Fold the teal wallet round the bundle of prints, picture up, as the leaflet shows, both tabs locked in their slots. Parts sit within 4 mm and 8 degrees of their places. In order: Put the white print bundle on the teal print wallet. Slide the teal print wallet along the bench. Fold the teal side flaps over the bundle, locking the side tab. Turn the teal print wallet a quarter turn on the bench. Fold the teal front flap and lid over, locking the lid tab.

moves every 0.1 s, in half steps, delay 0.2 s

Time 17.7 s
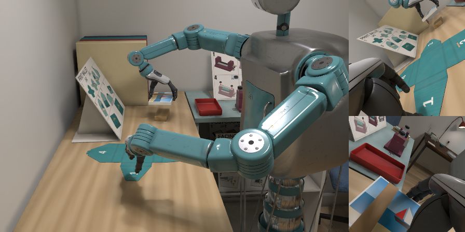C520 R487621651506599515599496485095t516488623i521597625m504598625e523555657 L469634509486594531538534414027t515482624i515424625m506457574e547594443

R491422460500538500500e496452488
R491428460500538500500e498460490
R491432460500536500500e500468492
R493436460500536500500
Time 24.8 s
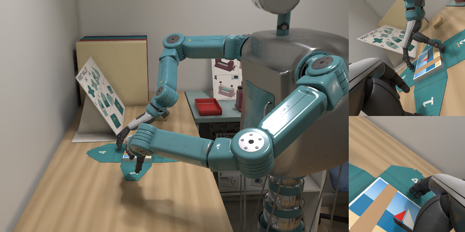C520 R466644559498599486400498501096t516477617i521614619m504614621e502563630 L469634509486594531538534414027t515482624i515424625m506457574e547594443

Rt500501500
Rt499501500
hold
R500492500
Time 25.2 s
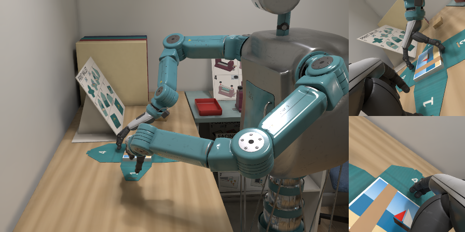C520 R466644559498599486400498501096t516479618i521615619m504615621e502563630 L469634509486594531538534414027t515482624i515424625m506457574e547594443

R500482500t499500500
R500468500
R500456500e502470508
R500450500e504466510
R500454500e504472508
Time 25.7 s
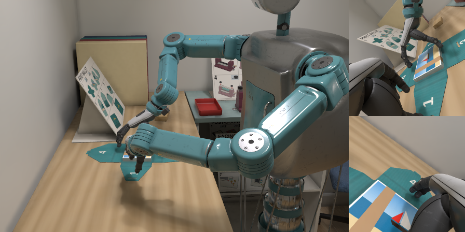C520 R466641559498599486400498502096t515479618i521615619m504615621e502561631 L469634509486594531538534414027t515482624i515424625m506457574e547594443

R500472500
R500492500
hold
hold
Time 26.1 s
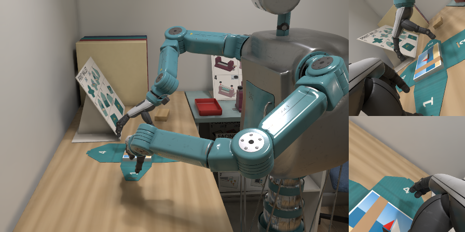C520 R466632559498599486400498501096t515479618i521615619m504615621e503556632 L469634509486594531538534414027t515482624i515424625m506457574e547594442

hold
Rt500501501i499499501m500493501
Rt500503503i497496503m500469499
Rt500507504i495493504m501442481
Rt500509504i495492504m502440460
